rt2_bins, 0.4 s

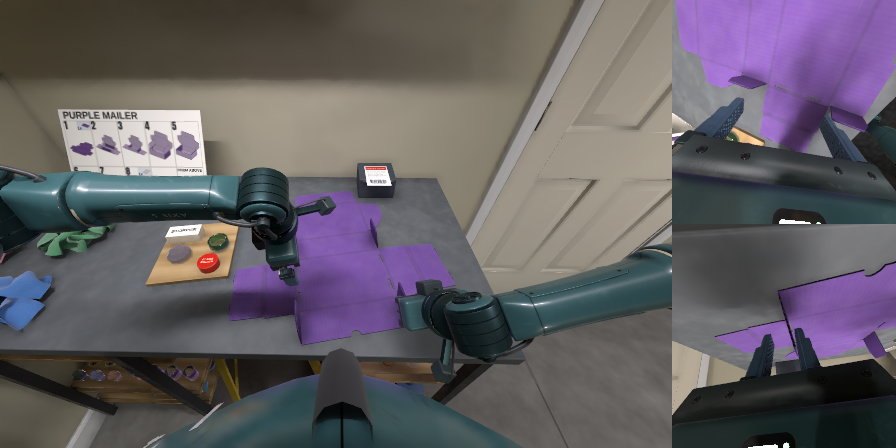R 386 -147 59, 61 10 -78, -18 98 -1, 30. L 445 101 129, 34 1 -94, -92 -21 -34, 106. Base. Head 1 43. Camera 112 1 523, 73 1 -68, 2 -100 0

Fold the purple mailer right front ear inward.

0 127 130 128 128 128 128 255 127 130 128 128 128 127 9 128 128 128 128 128
